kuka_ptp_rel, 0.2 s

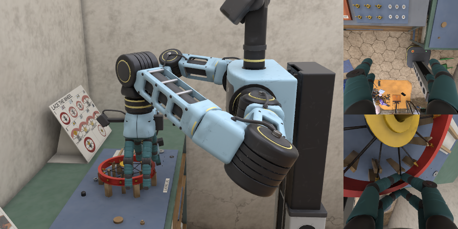R joints 100 31 -128 111 -98 86 -27, 393 -224 87, -2 -49 -87, 30 -83 46, 0, tips 19 -7 129, 19 8 130, -19 5 129, -19 -5 129. L joints 98 88 -71 127 -72 111 -47, 331 341 334, 0 0 -100, 0 -100 0, 112, tips 19 66 131, 19 -66 131, -19 -66 131, -19 66 131. Torso joints 754. Base. Camera 202 1058 683, 8 -95 -30, -100 -8 -2

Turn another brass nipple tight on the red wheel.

R: PTP_REL {A1 -0.33, A2 8.07, A3 2.60, A4 -1.73, A5 6.36, A6 -4.82, A7 -17.40}
R: SET_thumb({thumb_x 0.0, thumb_y 2.8, thumb_z -1.3})
R: SET_index({index_x 0.0, index_y -3.8, index_z -2.4})
R: SET_middle({middle_x 0.0, middle_y -3.8, middle_z -2.4})
R: SET_ring({ring_x 0.0, ring_y 4.3, ring_z -2.4})
L: PTP_REL {A1 -0.02, A2 0.07, A3 -0.02, A4 -0.06, A5 -0.03, A6 -0.02, A7 -0.13}
